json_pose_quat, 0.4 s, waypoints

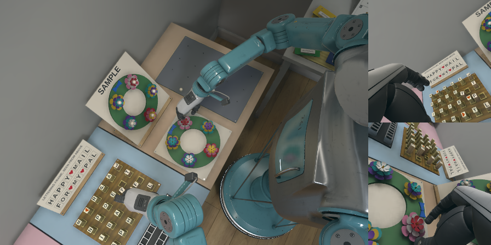R 453 -106 62, 0 0 -100, 75 67 0, 16, tips 15 25 124, 15 69 126, 7 44 74. L 473 250 303, 0 0 -100, -100 0 0, 96, tips 15 12 123, 21 -106 124, 4 -106 125. Base. Camera 344 286 1092, 11 -33 -94, -97 -25 -2
{"right": {"position": [0.453, -0.106, 0.062], "rotation": [0.002, -0.409, -0.913, -0.001], "gripper": 0.016, "thumb": [0.015, 0.025, 0.124], "index": [0.015, 0.069, 0.126], "middle": [0.007, 0.044, 0.074]}, "left": {"position": [0.473, 0.250, 0.303], "rotation": [0.000, 0.707, -0.707, 0.000], "gripper": 0.096, "thumb": [0.015, 0.012, 0.123], "index": [0.021, -0.106, 0.124], "middle": [0.004, -0.106, 0.125]}, "base": [0.000, 0.000, 0.000]}

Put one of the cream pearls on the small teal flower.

{"right": {"position": [0.415, -0.190, 0.064], "rotation": [0.001, -0.526, -0.851, -0.002], "gripper": 0.012, "thumb": [0.015, 0.028, 0.124], "index": [0.015, 0.065, 0.125], "middle": [0.007, 0.044, 0.075]}}
